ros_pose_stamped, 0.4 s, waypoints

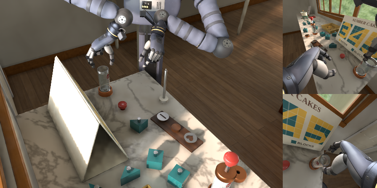R 447 -203 166, 0 0 -100, 23 -97 0, 64, tips 15 7 124, 24 86 126, 6 87 125, -10 40 66, -22 39 60. L 408 -27 154, 25 -53 -81, -92 -38 -4, 22, tips 15 -21 124, 15 -73 126, 6 -44 75, -10 -40 66, -21 -39 59. Base. Camera 1362 24 787, -76 -5 -65, -6 100 0
right_pose: {position: {x: 0.4471, y: -0.2033, z: 0.1660}, orientation: {x: 0.993, y: 0.114, z: 0.002, w: 0.001}}
right_gripper: {position: 0.0643}
right_thumb: {thumb_x: 0.0146, thumb_y: 0.0070, thumb_z: 0.1243}
right_index: {index_x: 0.0235, index_y: 0.0860, index_z: 0.1257}
right_middle: {middle_x: 0.0064, middle_y: 0.0866, middle_z: 0.1249}
right_ring: {ring_x: -0.0099, ring_y: 0.0400, ring_z: 0.0659}
right_little: {little_x: -0.0217, little_y: 0.0388, little_z: 0.0597}
left_pose: {position: {x: 0.4075, y: -0.0267, z: 0.1540}, orientation: {x: 0.788, y: -0.533, z: 0.266, w: 0.156}}
left_gripper: {position: 0.0219}
left_thumb: {thumb_x: 0.0153, thumb_y: -0.0211, thumb_z: 0.1245}
left_index: {index_x: 0.0154, index_y: -0.0725, index_z: 0.1257}
left_middle: {middle_x: 0.0058, middle_y: -0.0435, middle_z: 0.0747}
left_ring: {ring_x: -0.0096, ring_y: -0.0400, ring_z: 0.0659}
left_little: {little_x: -0.0215, little_y: -0.0387, little_z: 0.0595}
base: {forward: 0.0000, left: 0.0000, turn_left: 0.000}

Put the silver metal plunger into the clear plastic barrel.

right_pose: {position: {x: 0.4470, y: -0.2033, z: 0.1656}, orientation: {x: 0.993, y: 0.114, z: 0.002, w: 0.001}}
right_gripper: {position: 0.0649}
right_thumb: {thumb_x: 0.0146, thumb_y: 0.0071, thumb_z: 0.1244}
right_index: {index_x: 0.0235, index_y: 0.0862, index_z: 0.1257}
right_middle: {middle_x: 0.0064, middle_y: 0.0867, middle_z: 0.1249}
right_ring: {ring_x: -0.0099, ring_y: 0.0406, ring_z: 0.0653}
right_little: {little_x: -0.0215, little_y: 0.0388, little_z: 0.0597}
left_pose: {position: {x: 0.4367, y: 0.0222, z: 0.1889}, orientation: {x: 0.767, y: -0.616, z: 0.145, w: 0.102}}
left_gripper: {position: 0.0122}
left_thumb: {thumb_x: 0.0154, thumb_y: -0.0240, thumb_z: 0.1235}
left_index: {index_x: 0.0155, index_y: -0.0673, index_z: 0.1245}
left_middle: {middle_x: 0.0058, middle_y: -0.0435, middle_z: 0.0737}
left_ring: {ring_x: -0.0106, ring_y: -0.0400, ring_z: 0.0659}
left_little: {little_x: -0.0205, little_y: -0.0387, little_z: 0.0595}
